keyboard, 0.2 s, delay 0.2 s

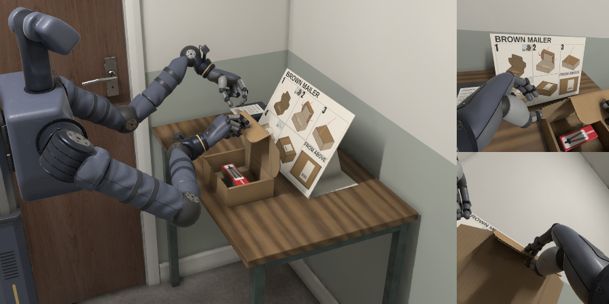R 44 934 1793, 87 32 38, 30 -95 12, 9, tips 16 35 124, 26 58 128, 7 59 126, -9 41 57, -22 40 52. L 23 927 1976, 28 71 -65, -92 0 -40, 26, tips 15 -26 125, 24 -67 125, 6 -67 125, -10 -40 66, -22 -39 60. Base. Camera 1140, 0 49 87, 100 0 0

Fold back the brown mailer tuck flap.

R> d1 f8 w1 k1 j1 z25 thumb 0 -13 0 index -1 12 -2 middle -1 12 0 ring 0 -1 3 little 0 0 2
